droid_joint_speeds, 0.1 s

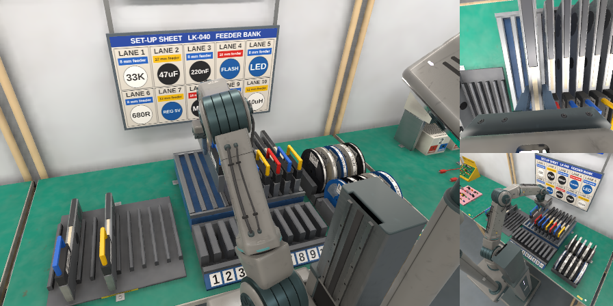R joints 79 32 -22 83 13 64 -10, 20 -576 189, 0 -6 -100, -100 5 0, 22. Torso joints 492. Base. Camera 283 298 827, -30 -76 -58, -94 35 3

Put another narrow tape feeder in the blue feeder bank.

[-0.02, -0.05, -0.01, 0.08, -0.02, -0.10, -0.03, 1.00, 0.000, 0.000, 0.000, 0.00]
